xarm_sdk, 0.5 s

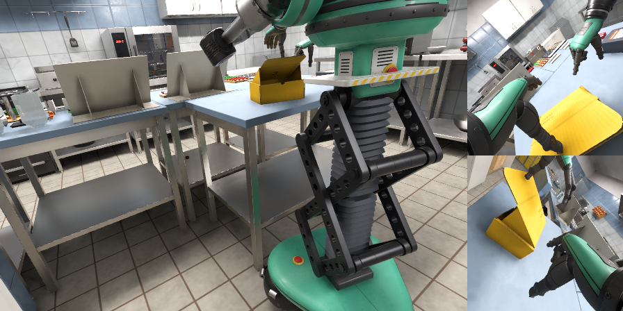R 610 -173 1008, 13 19 -97, -1 98 19, 69, tips 15 -11 123, 15 103 125, 6 43 74, -10 40 66, -22 39 59. L 503 9 1078, 30 -5 -95, -94 14 -30, 96, tips 14 25 115, 21 -118 116, 4 -119 117, -12 -120 114, -29 -116 93. Base. Camera -605 547 1117, 89 -22 -40, -28 -95 -9
right.set_servo_cartesian([610.1, -172.7, 1008.3, 168.7, 7.4, 178.9])
right.set_gripper_position(611)
right.move_thumb(15.0, -10.9, 123.3)
right.move_index(14.9, 103.1, 124.6)
right.move_middle(6.1, 43.3, 74.3)
right.move_ring(-9.8, 39.9, 65.8)
right.move_little(-21.5, 39.3, 59.3)
left.set_servo_cartesian([502.7, 8.8, 1078.4, -162.6, -0.2, -98.7])
left.set_gripper_position(850)
left.move_thumb(14.4, 25.0, 115.4)
left.move_index(20.9, -118.4, 116.1)
left.move_middle(4.2, -119.0, 116.8)
left.move_ring(-12.1, -120.1, 113.8)
left.move_little(-28.7, -116.2, 93.2)
base.move(0.0, 0.0, 0.0)

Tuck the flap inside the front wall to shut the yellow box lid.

right.set_servo_cartesian([649.7, -75.9, 967.0, 167.5, 16.2, 176.5])
right.set_gripper_position(615)
right.move_index(14.9, 103.8, 124.3)
right.move_middle(6.1, 43.4, 74.1)
right.move_ring(-9.9, 39.9, 65.9)
right.move_little(-21.3, 39.4, 59.3)
left.set_servo_cartesian([477.4, 10.6, 1023.4, -160.5, -0.3, -98.6])
left.move_thumb(15.1, 25.9, 114.9)
left.move_middle(4.2, -119.3, 116.9)
left.move_ring(-12.2, -120.0, 113.9)
base.move(0.0, 0.1, 0.0)
